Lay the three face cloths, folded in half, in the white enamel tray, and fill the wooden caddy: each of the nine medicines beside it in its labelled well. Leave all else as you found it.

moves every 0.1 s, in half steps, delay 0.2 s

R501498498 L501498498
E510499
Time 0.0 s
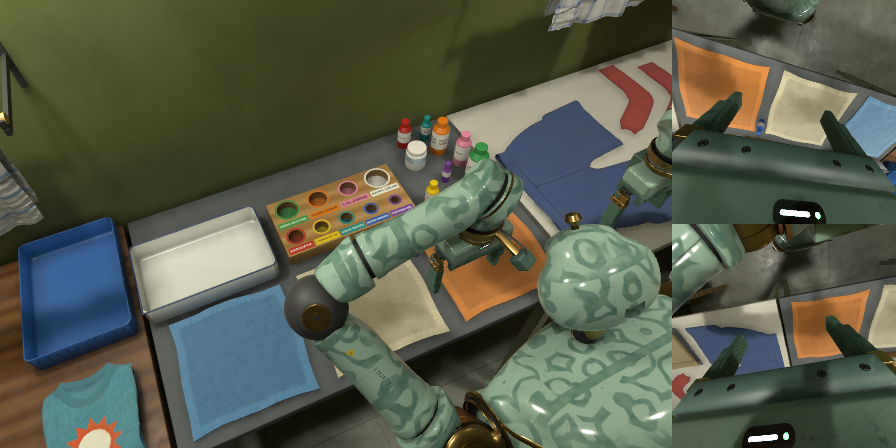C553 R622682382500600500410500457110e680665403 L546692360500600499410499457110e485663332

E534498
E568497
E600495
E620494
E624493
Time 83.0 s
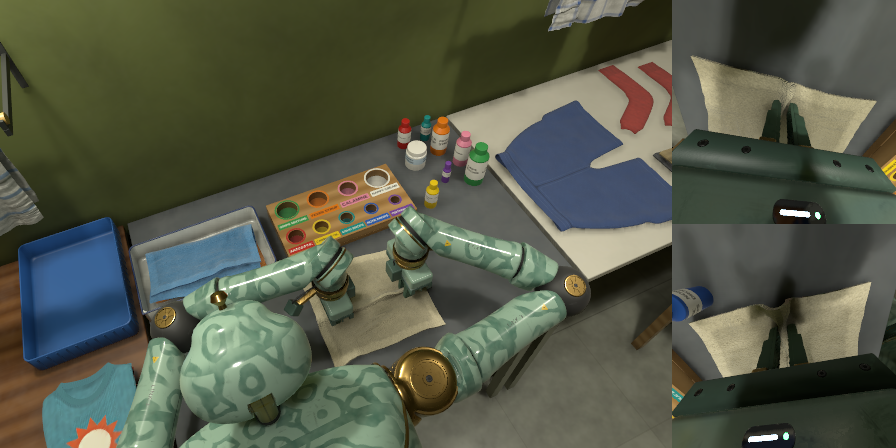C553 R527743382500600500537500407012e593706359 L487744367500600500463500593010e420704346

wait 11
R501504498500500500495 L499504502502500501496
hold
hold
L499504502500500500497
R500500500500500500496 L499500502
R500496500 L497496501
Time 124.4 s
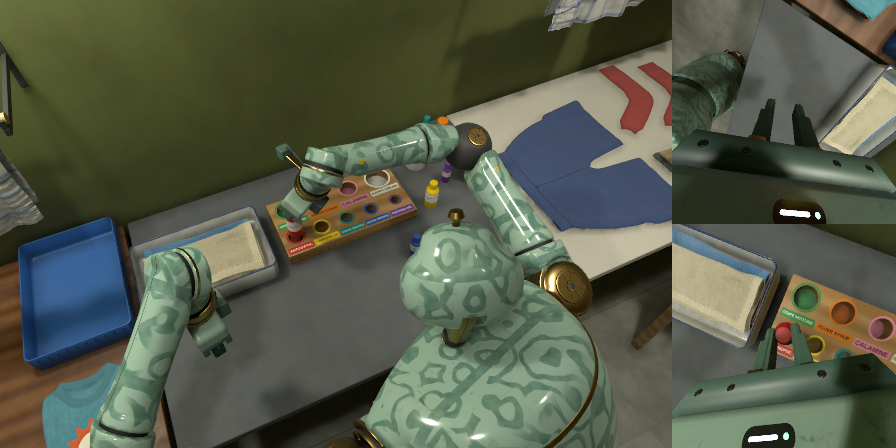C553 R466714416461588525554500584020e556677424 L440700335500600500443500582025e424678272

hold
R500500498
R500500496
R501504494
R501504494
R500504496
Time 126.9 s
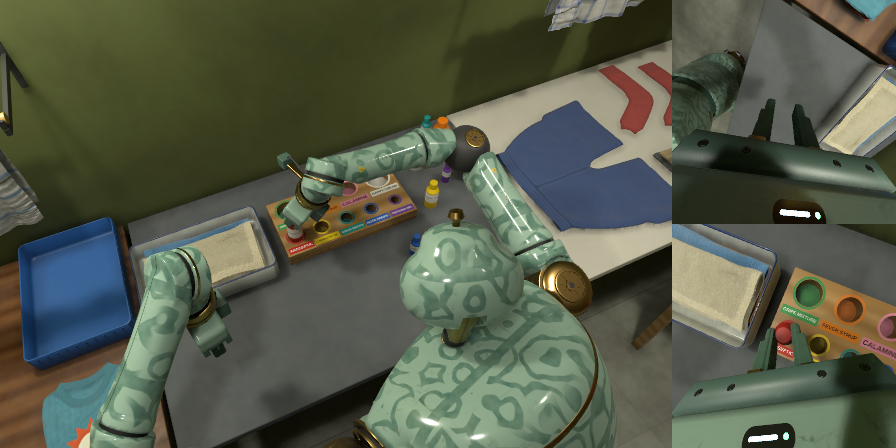C553 R466719415461588525554500584020e555679425 L440700335500600500443500582025e424678272

R502510500
R500510500
R500508498
hold
R502500498
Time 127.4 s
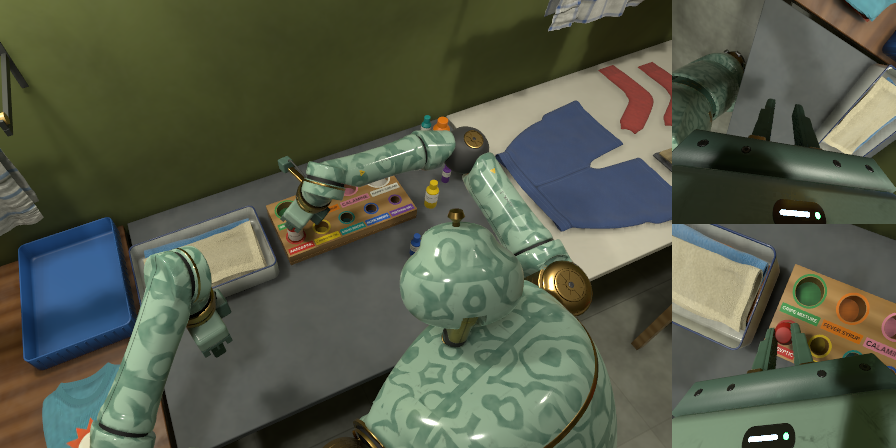C553 R466722415461588525554500584020e555681425 L440700335500600500443500582025e424678272

hold
hold
R502500500500498500532
hold
R500500500500500500500
R500498498
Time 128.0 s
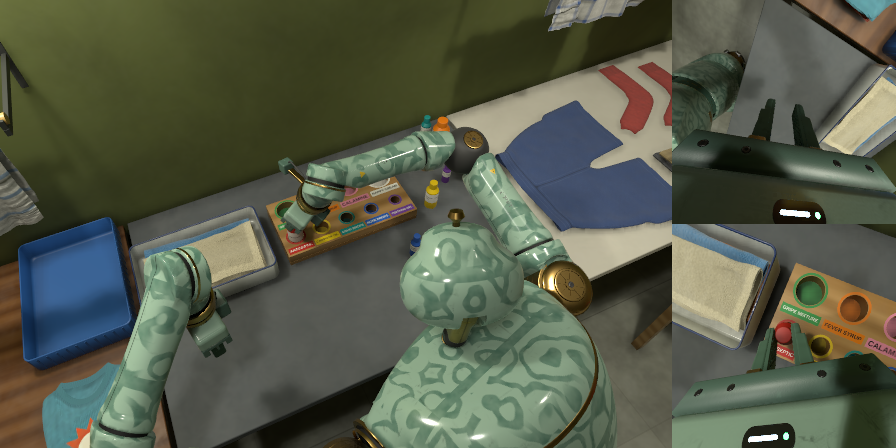C553 R466722415460588525553500585049e556681426 L440700335500600500443500582025e424678272

hold
hold
R502496500
R500490500
R500480498
R500472498
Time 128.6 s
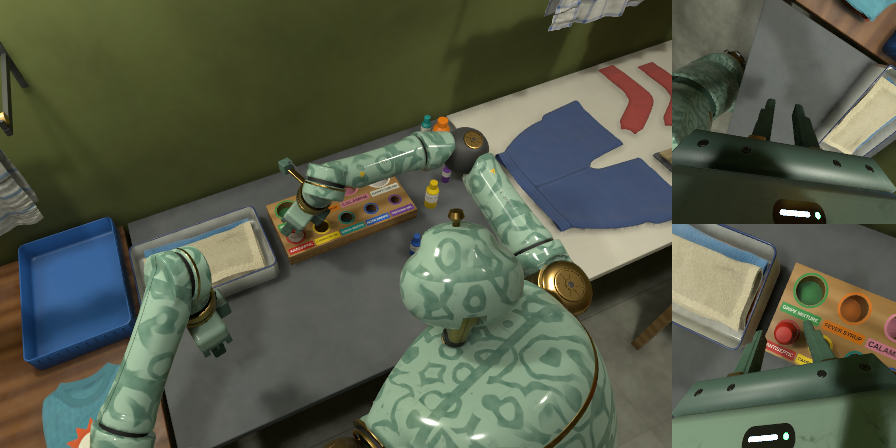C553 R466722415460588525553500585052e556681425 L440700335500600500443500582025e424678272

R502466500
R504464500
R516466504
R533468512
R550474521
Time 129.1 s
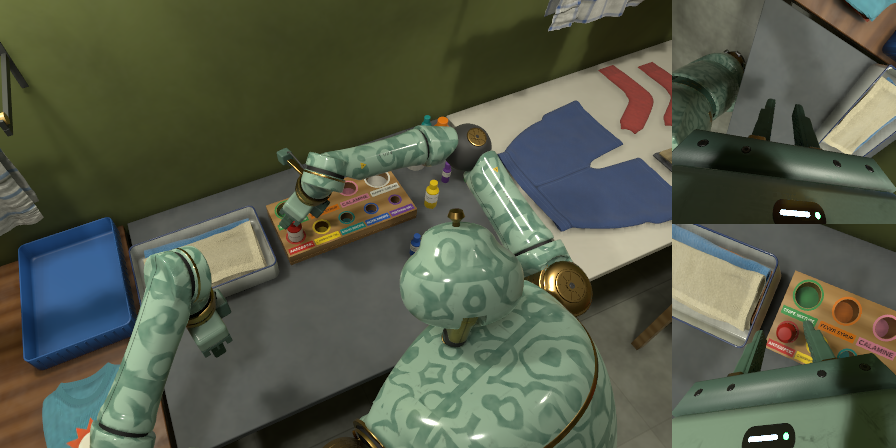C553 R467714415460588525553500585052e557676424 L440700335500600500443500582025e424678272

R564480525
R568482525498502500500
R564486525498506498500
R560490524498508498500
R560492524498510498500
